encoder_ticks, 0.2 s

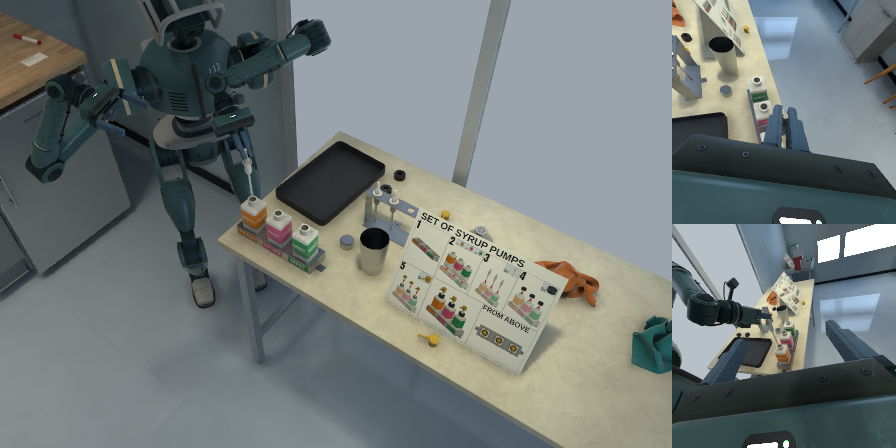R joints 29 55 33 143 -76 78 16, 320 -211 444, 64 73 -23, 75 -67 -3, 110. L joints 129 21 -105 125 -109 87 110, 443 54 328, 78 9 -62, 11 -99 -1, 7. Torso joints 385. Base. Camera 1696 -224 1420, -62 27 -74, 39 92 1
2376,2677,2418,3675,1186,2934,2230,110,3518,2288,854,3472,802,3032,3302,7,385,0,0,2048

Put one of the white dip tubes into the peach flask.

2376,2677,2417,3675,1185,2934,2230,110,3509,2290,847,3476,787,3027,3312,6,385,0,0,2048
